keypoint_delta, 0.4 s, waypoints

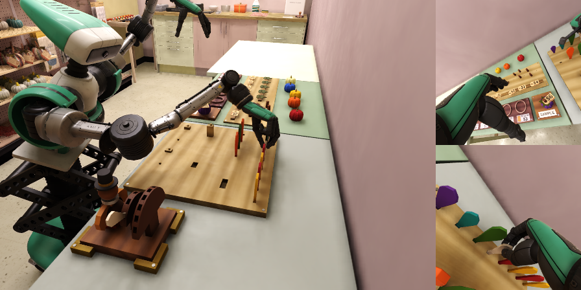R 155 441 741, 7 93 -37, 97 -15 -20, 1, tips 15 40 124, 23 57 125, 6 56 125, -10 40 63, -21 39 57. L -97 190 1151, 0 100 0, -100 0 -2, 96, tips 15 12 123, 21 -106 124, 4 -106 125, -13 -107 122, -28 -104 102. Base. Camera 502, 1 52 86, 100 -2 0

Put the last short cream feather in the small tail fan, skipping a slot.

R465443474504500500496501502t502517493i499493498m500491496r500500495l501501497 L500499499 B500500500
